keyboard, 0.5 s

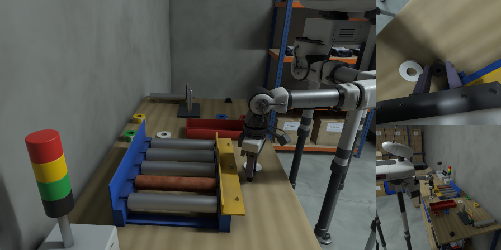R 196 461 679, 1 100 0, -44 0 -90, 30. Base. Camera 500, 0 42 91, 100 -1 0

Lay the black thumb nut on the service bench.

> f8 z11
